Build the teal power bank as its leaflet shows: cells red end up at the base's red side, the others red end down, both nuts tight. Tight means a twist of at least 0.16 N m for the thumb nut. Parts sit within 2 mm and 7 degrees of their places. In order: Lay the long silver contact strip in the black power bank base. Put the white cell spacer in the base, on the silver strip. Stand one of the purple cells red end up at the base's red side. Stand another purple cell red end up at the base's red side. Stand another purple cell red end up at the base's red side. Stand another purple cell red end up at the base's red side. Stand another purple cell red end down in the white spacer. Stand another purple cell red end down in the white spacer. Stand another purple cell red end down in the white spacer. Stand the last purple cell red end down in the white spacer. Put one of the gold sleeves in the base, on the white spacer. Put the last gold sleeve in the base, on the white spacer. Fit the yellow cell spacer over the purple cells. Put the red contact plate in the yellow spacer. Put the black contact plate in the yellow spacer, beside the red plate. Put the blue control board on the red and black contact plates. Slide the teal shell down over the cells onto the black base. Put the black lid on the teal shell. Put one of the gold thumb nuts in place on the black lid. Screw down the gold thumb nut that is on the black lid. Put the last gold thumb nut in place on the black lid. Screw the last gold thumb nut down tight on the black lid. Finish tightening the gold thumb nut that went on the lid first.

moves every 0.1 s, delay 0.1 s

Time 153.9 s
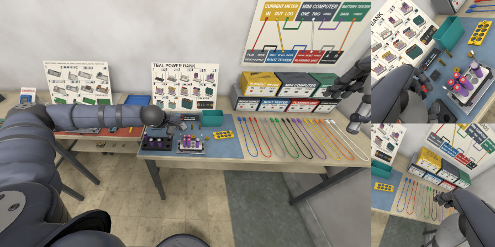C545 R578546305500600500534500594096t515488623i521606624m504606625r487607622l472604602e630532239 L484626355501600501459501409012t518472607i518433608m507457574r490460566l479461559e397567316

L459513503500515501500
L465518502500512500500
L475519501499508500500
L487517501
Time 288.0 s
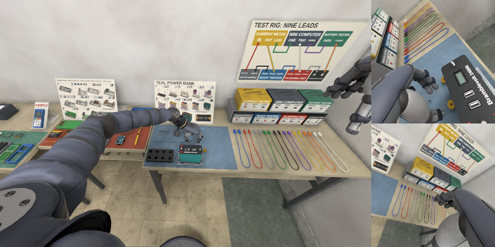C545 R578546305500600500534500594096t515488623i521606624m504606625r487607622l472604602e630532239 L509665373500600500400500494034t515478625i523429625m506429625r490460566l478461560e430584327

L500535500e516521493
L500528500e513516494
L500519500e510511495
L500512500e507507496
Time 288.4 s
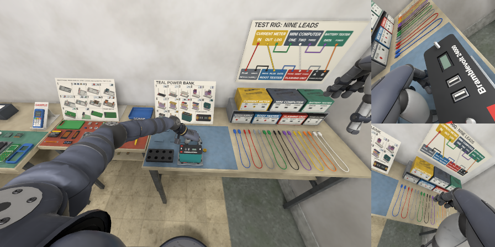C545 R578546305500600500534500594096t515488623i521606624m504606625r487607622l472604602e630532238 L509679373500600500400500494034t515478625i523429625m506429625r490460566l478461560e437593324

L499509499
L500505500
hold
L500500500
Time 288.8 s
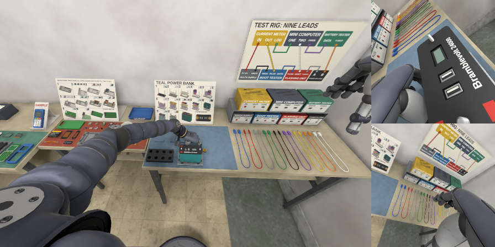C545 R578546305500600500534500594096t515488623i521606624m504606625r487607622l472604602e630532239 L510682373500600500400500494034t515478625i523429625m506429625r490460566l478461560e439596323

Lt500495500i500503500m500504500
Lt500494500i500511500m500510500
Lt500494500m500507500
Lt500495500i500505500m500505500
Lt500495500i500502500m500503500
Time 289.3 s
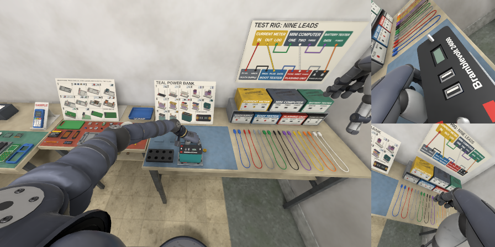C545 R578546305500600500534500594096t515488623i521606624m504606625r487607622l472604602e630532238 L509682373500600500400500494020t515472625i524438625m506437625r490460566l478461560e439596323

Lt500495500i500501500
Lt500496498i500503499m500502499r500500499l501500499
Lt501491497i499506498m500503498r500500497l501500497
Lt501488496i499507498m500505498
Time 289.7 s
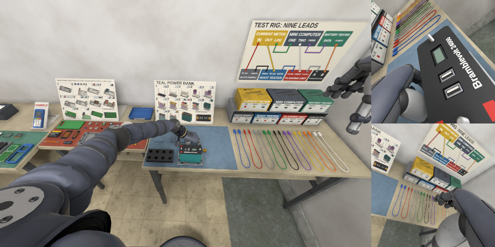C545 R578546305500600500534500594096t515488623i521606624m504606625r487607622l472604602e630532238 L509682373500600500400500494017t515470625i524438626m506438625r490460566l479461560e439596323

Lt501488496m500505498r500500497l501500497
Lt501490497r500500497l501500497
Lt501492498m500504498
Lr500500497l500500498
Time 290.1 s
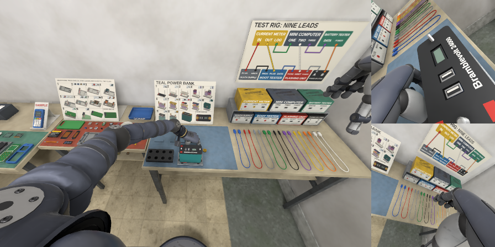C545 R578546305500600500534500594096t515488623i521606624m504606625r487607622l472604602e630532238 L509682373500600500400500494015t515469624i524439625m507439625r490460562l479461556e439596323

L500498500r500500497l500500498
L500491500i499505499m499503499l500500498
L500481500r500499497l500499498
L499466499
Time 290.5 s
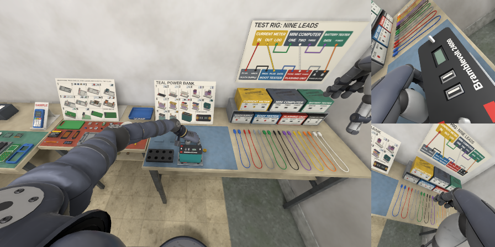C545 R578546305500600500534500594096t515488623i521606624m504606625r487607622l472604602e630532238 L509681373500600500400500494015t515469624i524439625m506439624r490460559l479461554e438595323

L498455498500498500500e474471509
L495451496500492500500t500491498i499506498m500504499r500499499l500499499e470465509
L493456493500487500500t500490497e469465505
L491466492500484500500t501488497i499507497m500505498r499499499l500499499e473469502
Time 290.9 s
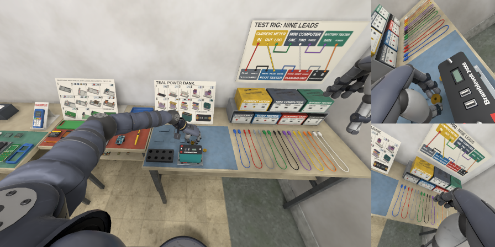C545 R578546305500600500534500594096t515488623i521606624m504606625r487607622l472604602e630532238 L509664372499600501401500489015t515469624i524439626m506439625r490459557l479460552e428584327

L491476491499483500500r499499499l500499499e478474500
L492484491499482499500t501487497i498508498m500506498e482479499
L493488492499482499500t501487496r500499499e487484499
L493491492499482500500
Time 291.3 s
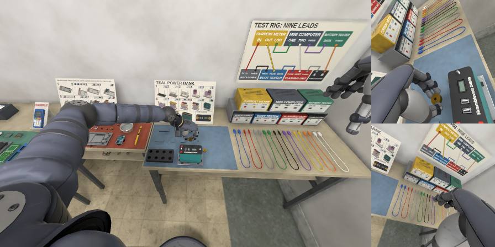C545 R578546305500600500534500594096t515488623i521606624m504606625r487607622l472604602e630532239 L505652369500600501406500465014t515469624i524440625m506439625r490458556l478458551e418572327

L493493492499482500500
L492495492500482500500t501490497i499507497m500505498r500499500
L493495493500482500500t501491498i499506498m500504498
L493496493500482500500t501492498
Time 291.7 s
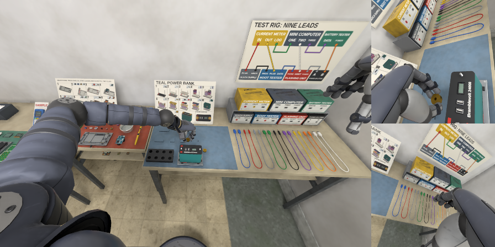C545 R578546305500600500534500594096t515488623i521606624m504606625r487607622l472604602e630532238 L502649365500600500418500442014t515469624i524440626m506439625r490457556l478458551e412570325

L493497493500482500500t501491497
L493498493500481500500
L493498493500481500500t500489497i499506498
L492499492500482500500m500504498e497505497
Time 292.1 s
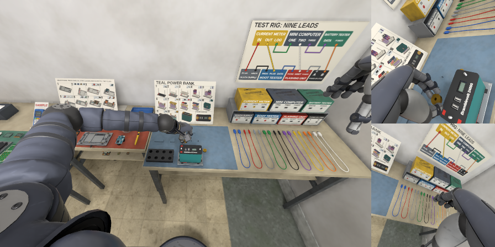C545 R578546305500600500534500594096t515488623i521606624m504606625r487607622l472604602e630532238 L499648362500600500437500423015t515469624i524440626m506440625r490457556l478458551e409574322

L492500492500483500500t501487496i499508497m500506498e499504498
L491503491500483500500t501488497i499507498m500505498e500506498
L491505491500483500500t501491498i499506498m500504499
L493507493500488501500
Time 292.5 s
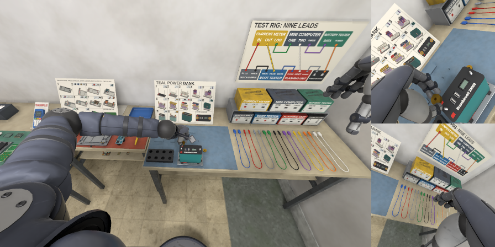C545 R578546305500600500534500594096t515488623i521606624m504606625r487607622l472604602e630532239 L495648359501600500459501409014t515469624i524440625m506440625r490457556l478458551e408576321

L497508496500493501500
L499506498t501491498
Lt501492498i499505499m501503499
hold
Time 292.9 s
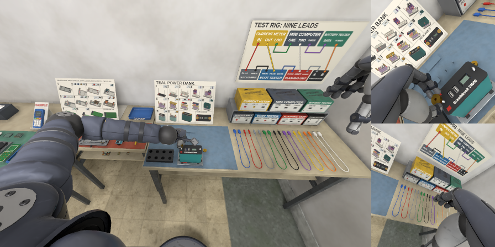C545 R578546305500600500534500594096t515488623i521606624m504606625r487607622l472604602e630532238 L493651357500600500471500404015t515470624i524440625m506440625r490457556l478458551e409579321

Li499504499
Lt501494499m500502499r500500501l500500501
Lt501495499r500501501l501501501
Lt501496499i499503499m500501499r500501502l501501502
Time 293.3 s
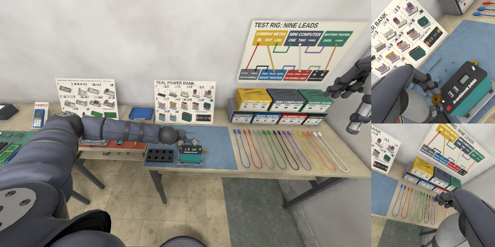C545 R578546305500600500534500594096t515488623i521606624m504606625r487607622l472604602e630532239 L493651357500600500471500404015t515470624i524440626m507439625r490457556l478458551e409579321

Lt501496499i499502499r500501502l501501502
L500500500r500501503l500501502
L500504500t501494499i499503499
L501507501t501492498i499505498m500503499r500500501
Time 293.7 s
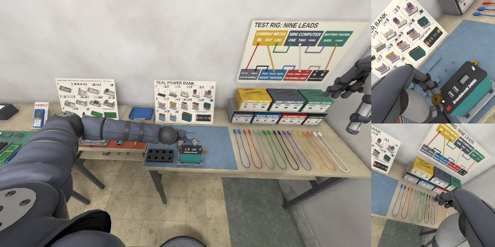C545 R578546305500600500534500594096t515488623i521606624m504606625r487607622l472604602e630532238 L493651357500600500471500404016t515470624i524440625m507439625r490458559l479459553e409579321

L501508500t501490497i499506498r500499498l500499499
L500507500m500504499l501499498
L499506500r500499497
L500505500l500499498
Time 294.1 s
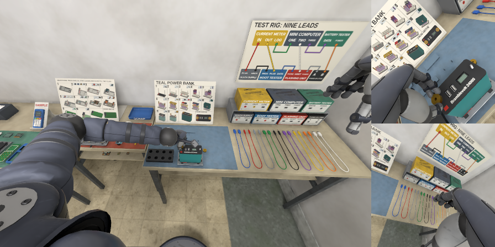C545 R578546305500600500534500594096t515488623i521606624m504606625r487607622l472604602e630532238 L493654357500600500471500404015t515469624i524440625m507439625r490458558l478459552e410581320

L500503500
hold
hold
hold
L499501500500503500500
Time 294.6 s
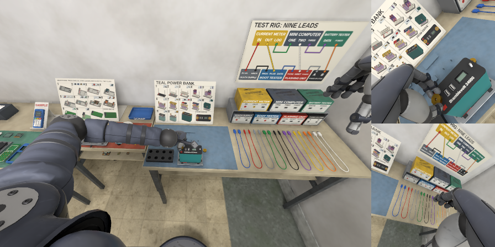C545 R578546305500600500534500594096t515488623i521606624m504606625r487607622l472604602e630532239 L493655357500600500471500404015t515470624i524440625m507440625r490457556l478458551e410581320

L499501500499521500500
L499501500499539500500e483478498
L499501500500543500500t500489497i499506498m499504498
L499501499500538500500t500488497i498507498m499505498
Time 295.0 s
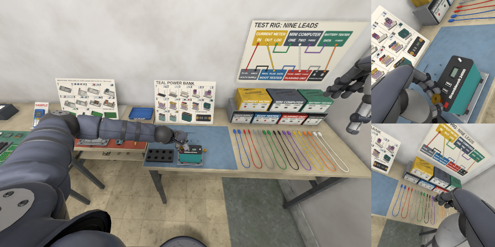C545 R578546305500600500534500594096t515488623i521606624m504606625r487607622l472604602e630532239 L493655357499600500438500421015t516469624i524440625m507440625r490457556l478458551e406577320

L499501499499534499500t500487496i498508497
L499501500499529499500e511473512
L499500500500523500500m500506498
L499500501500520500500t499488497
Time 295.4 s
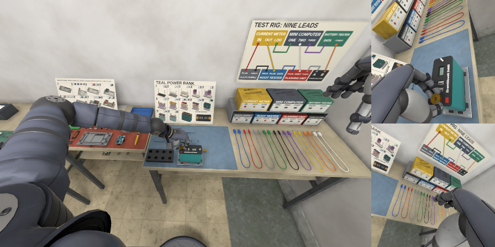C545 R578546305500600500534500594096t515488623i521606624m504606625r487607622l472604602e630532238 L493655357500600500409500458014t516469624i524440625m506440625r490457556l478458551e407566323

L499501501500519500500e504502502
L499500501500520500500
L499501500500525500500e497529493
L499501501500532500500e502536493
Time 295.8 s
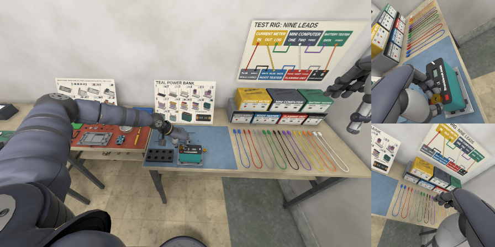C545 R578546305500600500534500594096t515488623i521606624m504606625r487607622l472604602e630532239 L493655357500600500401500486014t516469624i524440625m506440625r490457556l478458551e409565324

L499500500499538500500t498489497i499507498m501504498e512534497
L499501500499544500500
L500501501500549500500t498490497
L500500500500552500500t498491498m500504498
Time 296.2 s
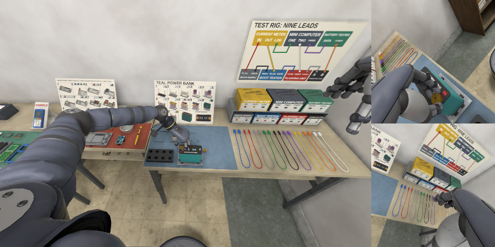C545 R578546305500600500534500594096t515488623i521606624m504606625r487607622l472604602e630532239 L493656357500600500414500551014t516469624i524439625m507439625r490457556l478458551e418580325

L500500500500552500500e550502515
L500500501500544501500t499492497
L500500501500533501500t499493498i499505499m500503499
L500500500500511501500t500497499i500502499m500501499
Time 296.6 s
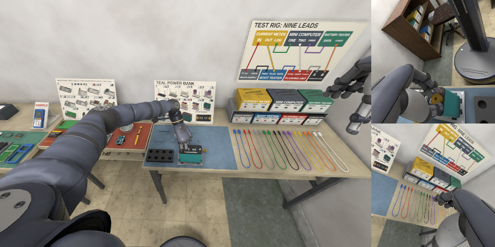C545 R578546305500600500534500594096t515488623i521606624m504606625r487607622l472604602e630532238 L493656357501600500456500590015t515469624i524440625m507439625r490457556l478458551e433580329

L499500500500489501500t500501500i500499500m500499500
L499500500500470501500t500502500i500498500m500498500e471499495
L499499500500457501500t500503500i499497500m500497500
L499499500500451500500t500504500i500496500m500496500
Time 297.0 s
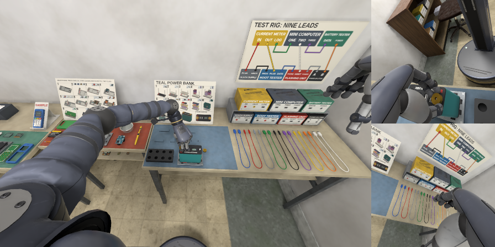C545 R578546305500600500534500594096t515488623i521606624m504606625r487607622l472604602e630532239 L493655357500600500437500578019t515471624i525437626m507437625r490457556l478458551e430580329

L499499500500450500500e455493485
L500499499500453499500i500498500
L500499499500457499500i500499500m500499500r500501502l501502504e471485490
L500500499500461500500m500499500r500502506l500501503
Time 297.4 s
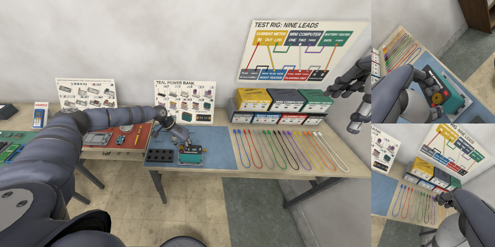C545 R578546305500600500534500594096t515488623i521606624m504606625r487607622l472604602e630532239 L493655357500600500401500512026t515474624i524434625m507434625r490458557l478459551e410576322

L500500500500467500500t500499500r500501505l501502506
L500500499500472499500i499499500l500501503
L500500499500475500500r500500502l500500503
L501500499500474500500r500500502l500500502e492508493
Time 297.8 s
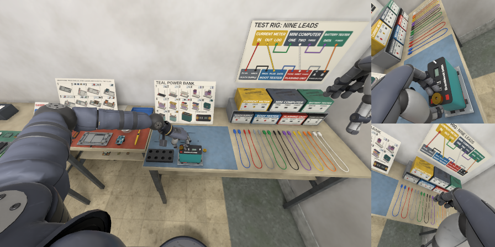C545 R578546305500600500534500594096t515488623i521606624m504606625r487607622l472604602e630532238 L493655357500600500404500473026t515474624i524433625m507433625r490459562l478461556e406571321

L501500499500471500500e490526486
L500500500500468500500r500500502e492535483
L500499501501465500500r500500502l501500501e498538483
L499500501501458500500
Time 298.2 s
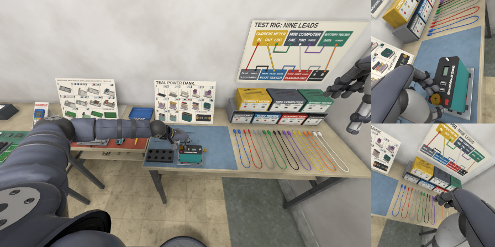C545 R578546305500600500534500594096t515488623i521606624m504606625r487607622l472604602e630532239 L493655357500600499429499430026t515473624i523433625m507433625r490459565l478461558e403583315

L499501501501452500500r500501501l500500501
L501501501501449501500r500501501
L501502501500449501500t500495500i500505500m500505500
L501501500500449501500
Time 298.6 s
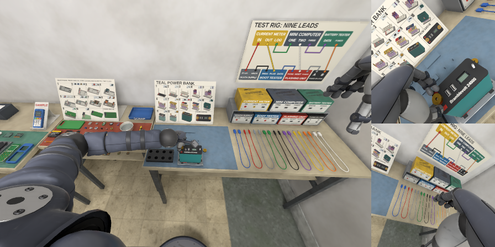C545 R578546305500600500534500594096t515488623i521606624m504606625r487607622l472604602e630532239 L493655357501600500483500401026t515473624i523433625m507433625r490460566l478461559e409594313

L500501499500457501500t500498500i500505500m500505500e538521504
L501500499500476501500t501497499i500500499m499500499
Lt501493498i500502499m499501499r500500498l501500499
Lt502488496i500504498m499504498r500500497l501500497
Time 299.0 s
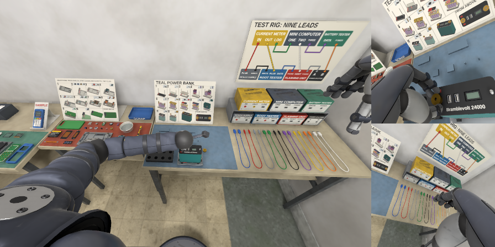C545 R578546305500600500534500594096t515488623i521606624m504606625r487607622l472604602e629532239 L493655357501600500532500405019t514471624i523437625m506437625r490460566l478461559e421602314

Lt501489497
L499500501500508500500t501489497i499504499r500500497
L500500501500529500500i499504499m500504499r500500497l500500498
L500500501500548500500t501489497i499505499l500500498
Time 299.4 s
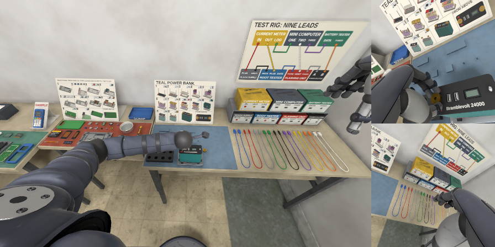C545 R578546305500600500534500594096t515488623i521606624m504606625r487607622l472604602e630532239 L493655357500600500523500403015t515468623i523438625m506438624r490460562l479461556e421602314

L499500500500556500500t501488497m500505498r500500497l500499498e459469497
L499500500500555500500r500500497l501499498
L500500500499550499500l500499498e477467503
L500500500499545499500
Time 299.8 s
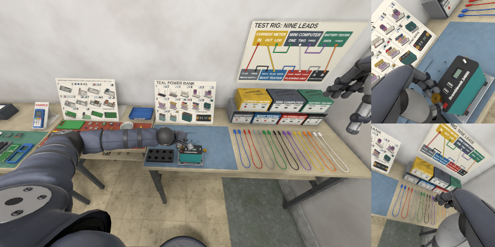C545 R578546305500600500534500594096t515488623i521606624m504606625r487607622l472604602e630532239 L493656357499600500448499415014t516468624i524438625m506439624r491460559l479460554e407591313

L500500500500540499500t499488496r499499498l500499498
L500500500500535499500
L500500501500532499500
L500500501500531499500t499489497m501504499r500498499
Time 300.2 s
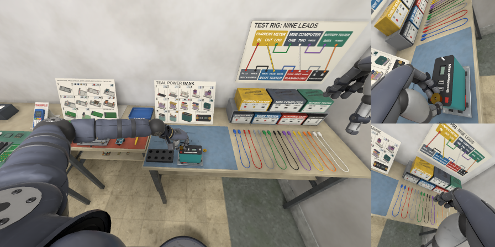C545 R578546305500600500534500594096t515488623i521606624m504606625r487607622l472604602e630532238 L493656357499600500411499455014t516468624i524438625m505439624r490459557l479459552e403581316

L500500501500531500500
L501500501500532500500
L501500501499534500500e515516503
L500500500499539499500
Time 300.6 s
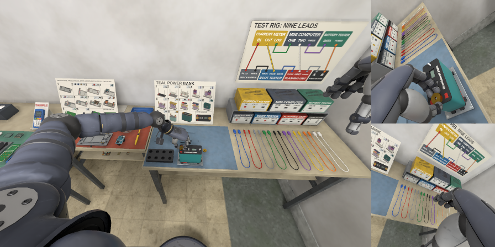C545 R578546305500600500534500594096t515488623i521606624m504606625r487607622l472604602e630532239 L493656357499600501400499500015t516468624i524438625m506438625r490458556l479458551e406579319

L500500500499548499500
L501500500500555500500
L501500500500557500500
L501500500499551501500
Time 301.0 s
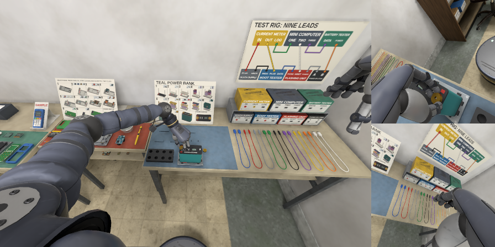C545 R578546305500600500534500594096t515488623i521606624m504606625r487607622l472604602e630532238 L493656357500600501424500565015t515467624i524438625m507438625r490458556l479458551e420585323

L501500499499541501500e543495512
L500499499500523501500t499495499i499503499m500503499
L500499499500500500500t500499500i500499500m500500501
L500499499500477500500t500501500i500498500m500498500
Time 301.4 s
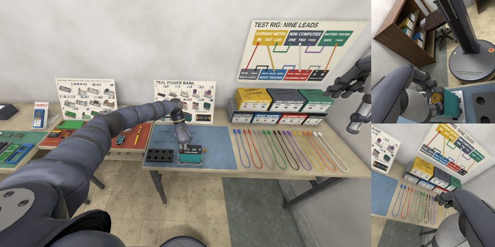C545 R578546305500600500534500594096t515488623i521606624m504606625r487607622l472604602e629532238 L493655357500600500462500592016t515468624i524438625m507438625r490458556l479458551e435584328

L499499500500461500500t500502500i500497500m500497500
L499499500500453500500t500503500i500497500m500496500
L499499499500450500500m500497500e453497484
L500499499500450500500r500501502l500501502
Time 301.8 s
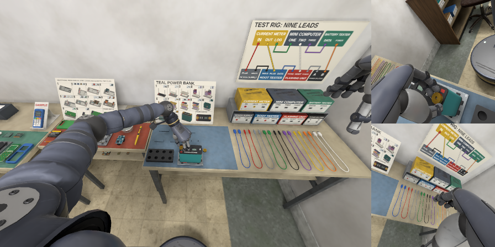C545 R578546305500600500534500594096t515488623i521606624m504606625r487607622l472604602e630532238 L493655357499600500413499549023t515471624i524434625m507434626r490458556l479458551e418584323

L500500499500453499500t500502500r500501504
L500500499500456499500l500502505
L500500499500461500500r500501506l500501503
L501500499500465500500r500501505
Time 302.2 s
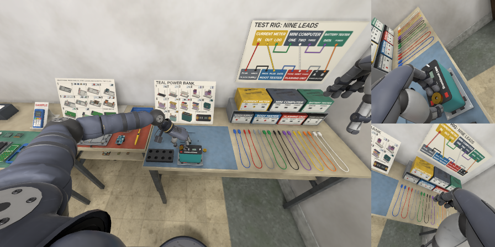C545 R578546305500600500534500594096t515488623i521606624m504606625r487607622l472604602e630532239 L493655357499600500400499493025t515473624i524433625m507433625r490459560l478460555e407582318

L501500499500466499500r500501505l500500502e489510488
L501500499500465499500r500500502e492527481
L500500499500463500500r500500502e498538477
L500500500501459500500l501500502e506543477
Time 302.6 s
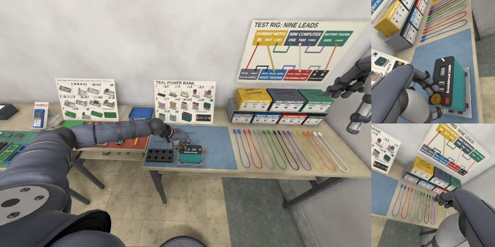C545 R578546305500600500534500594096t515488623i521606624m504606625r487607622l472604602e630532238 L493655357500600499416500445025t515473624i524433625m507433625r490460565l478460557e402586313

L499501501501454501500
L500501501500450501500
L501501501500449500500
L500502501500449501500t500495500i500505500m500505500
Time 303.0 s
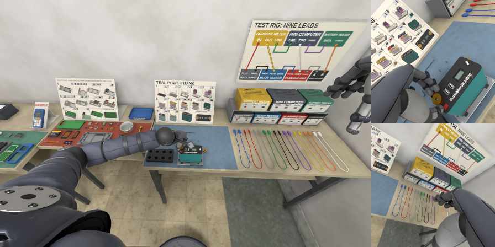C545 R578546305500600500534500594096t515488623i521606624m504606625r487607622l472604602e630532239 L493655357501600500478500403025t515473624i524433625m507433625r490460566l479460559e411606305

L500501500500449501500
L500501499500460501500t501500500i500505500m500505500
L501501499500480502500t501497499i499500500m500500499r500500499
Lt501492498i499501499m500501499r500500498l500500499
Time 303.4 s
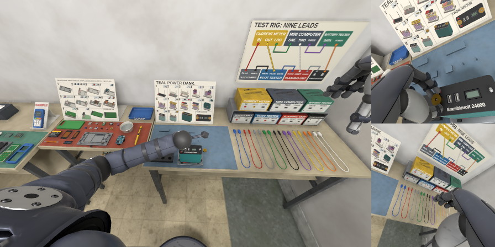C545 R578546305500600500534500594096t515488623i521606624m504606625r487607622l472604602e629532239 L493655357501600501532500405019t515472624i524438625m507438625r490460566l479460559e425614304

L499501500499499501500t501487497i499503499m499503498r500500497l500500497
L499500500r500500497
L499500500500500500500t501488497i500504499m500505498r500500497
Lt501488496i499505498m500506498r500500497l501499498
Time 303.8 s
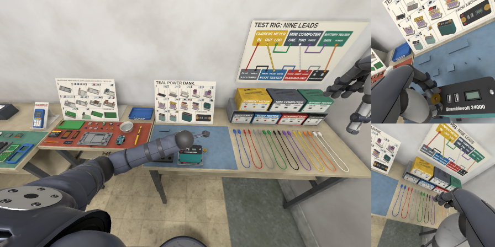C545 R578546305500600500534500594096t515488623i521606624m504606625r487607622l472604602e630532239 L493655357500600500532500405016t515469624i523438625m506438625r490460563l479460556e426614304

L499500501500513500500r500500497l501499498
L500500501500535500500t500487496i499506498m500506498r500500497l500499498e467482502
L499500500500550500500r500500497l500500498
L499500500500556500500l500500498
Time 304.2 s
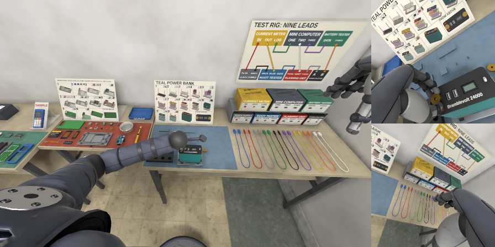C545 R578546305500600500534500594096t515488623i521606624m504606625r487607622l472604602e629532239 L493656357500600500500500400015t516469624i523439624m506438624r490460560l479459554e419612304

L499500500500555500500i499505499r500499498l500499498
L500500500499551499500e473464511
L500500500499546499500
L499500501500542499500r499499499l500500499
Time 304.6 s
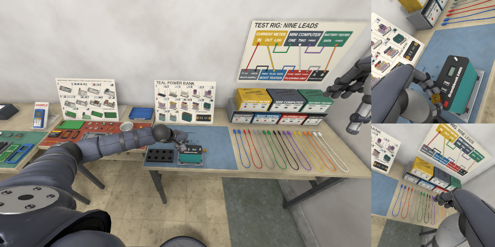C545 R578546305500600500534500594096t515488623i521606624m504606625r487607622l472604602e630532239 L493656357499600500431499428015t516468624i523439625m506438625r491459557l478458552e404598307

L499500501500540499500
L499500501499538499500
L500500501499538500500t499487496r500499499
L500500501500539500500
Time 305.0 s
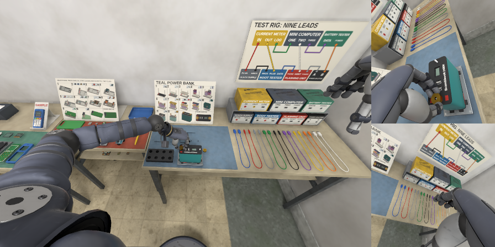C545 R578546305500600500534500594096t515488623i521606624m504606625r487607622l472604602e630532239 L493656357499600500403499477015t516468624i523439625m506438625r490459557l478459551e403589312

L500500501500541499500
L500500501499548499500
L500500500499554500500
L501500500500557500500e551496523
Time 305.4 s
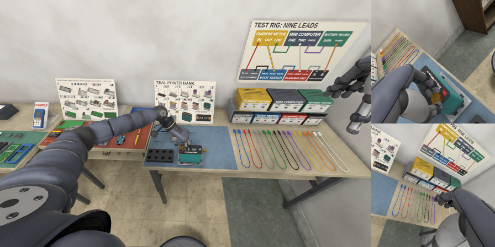C545 R578546305500600500534500594096t515488623i521606624m504606625r487607622l472604602e630532239 L493656357500600500409500541015t516468624i523438625m506438625r490458556l478459551e413591318

L501500500500555500500
L501499500499546500500
L500499500499532500500t499492498i500505499m500505499r500499500e532491511
L500500500500509500500t500498500i500501500m500501500r500499500
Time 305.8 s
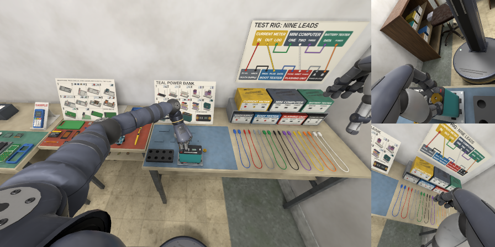C545 R578546305500600500534500594096t515488623i521606624m504606625r487607622l472604602e629532238 L493656357501600500461500592015t516468624i523438625m506438625r490458556l478459551e435588327

L500499500500486501500t500501500i500499500m500499500r500501500
L500499500500466500500t500502500i499497500m500498500r500501500
L500499500500455500500t500503500i499496500m500497500
L499499500500451500500m500497500e452501483
